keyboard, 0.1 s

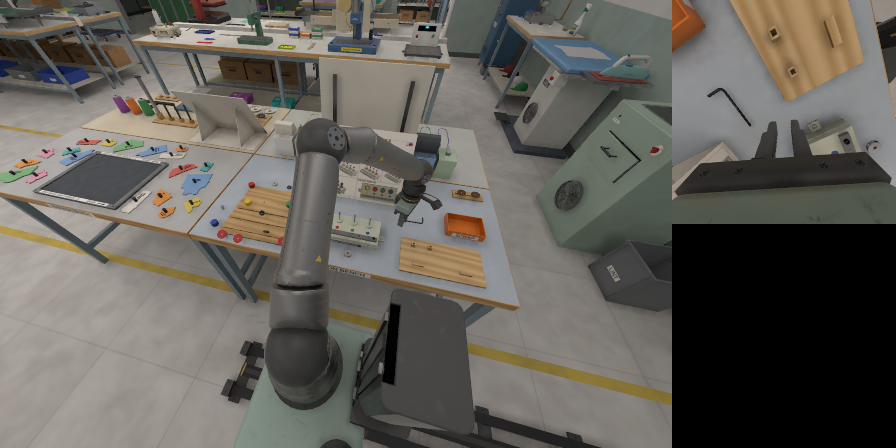R 248 654 563, 0 100 0, -61 -1 -79, 19. Base. Camera 736, 0 77 64, 100 0 0

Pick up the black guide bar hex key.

> d6 w3 q4
